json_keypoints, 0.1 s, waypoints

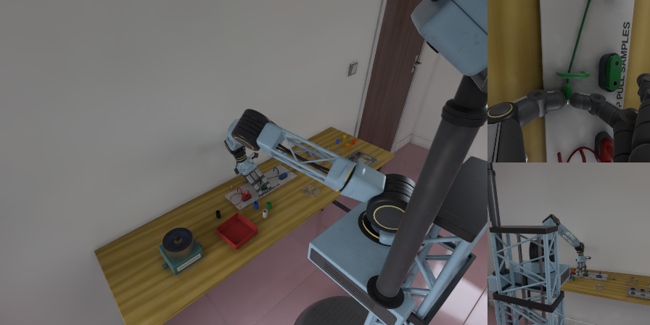R 789 -42 18, -22 -24 -95, -98 4 21, 5, tips 0 -17 158, 30 106 171, 0 12 160, -30 104 172. Base. Camera -171 717 1051, 65 -48 -59, -62 -79 -5
{"arm": {"points": [814.8, -13.5, 131.9, 800.8, -42.6, 15.7, 776.5, -41.4, 21.0], "thumb": [0.0, -16.6, 157.7], "index": [30.3, 105.6, 171.2], "middle": [0.0, 11.6, 160.1], "ring": [-30.3, 104.2, 172.0]}, "base": [0.0, 0.0, 0.000]}

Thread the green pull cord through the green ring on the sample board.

{"arm": {"points": [814.9, -14.1, 131.6, 803.6, -43.1, 14.7, 773.4, -41.5, 21.4], "thumb": [0.0, -20.1, 157.8], "index": [30.3, 103.7, 172.2], "middle": [0.0, 15.2, 160.2], "ring": [-30.3, 101.6, 172.3]}}
